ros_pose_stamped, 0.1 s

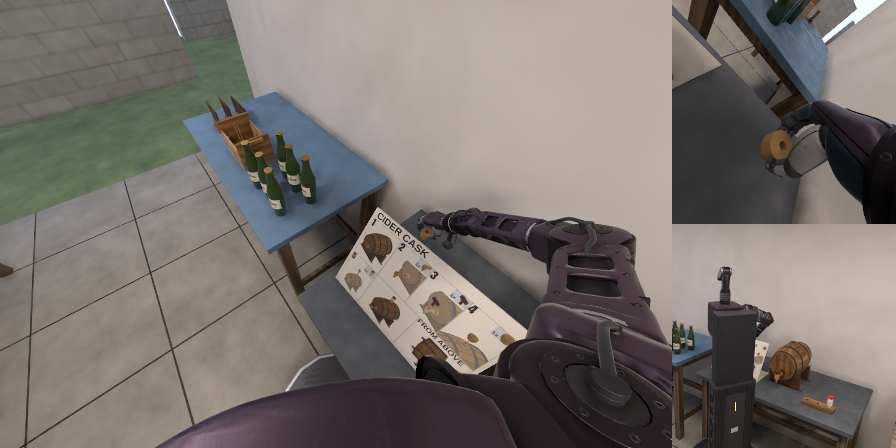R 507 -398 76, 7 -12 -99, 88 47 0, 34, tips 13 15 104, 20 62 105, 5 62 105, -8 34 51, -18 34 46. Base. Camera 123 -15 735, 58 -9 -81, -15 -99 0
pose: {position: {x: 0.5075, y: -0.3977, z: 0.0763}, orientation: {x: 0.513, y: 0.856, z: -0.035, w: 0.060}}
gripper: {position: 0.0345}
thumb: {thumb_x: 0.0128, thumb_y: 0.0151, thumb_z: 0.1041}
index: {index_x: 0.0199, index_y: 0.0620, index_z: 0.1049}
middle: {middle_x: 0.0052, middle_y: 0.0623, middle_z: 0.1049}
ring: {ring_x: -0.0083, ring_y: 0.0337, ring_z: 0.0513}
little: {little_x: -0.0178, little_y: 0.0336, little_z: 0.0459}
base: {forward: 0.0000, left: 0.0000, turn_left: 0.000}

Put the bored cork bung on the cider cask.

pose: {position: {x: 0.5097, y: -0.4033, z: 0.1392}, orientation: {x: 0.509, y: 0.858, z: -0.035, w: 0.060}}
gripper: {position: 0.0196}
thumb: {thumb_x: 0.0141, thumb_y: 0.0327, thumb_z: 0.1002}
index: {index_x: 0.0188, index_y: 0.0524, index_z: 0.1031}
middle: {middle_x: 0.0050, middle_y: 0.0536, middle_z: 0.1019}
ring: {ring_x: -0.0083, ring_y: 0.0337, ring_z: 0.0492}
little: {little_x: -0.0179, little_y: 0.0336, little_z: 0.0439}
base: {forward: -0.0001, left: 0.0000, turn_left: 0.000}
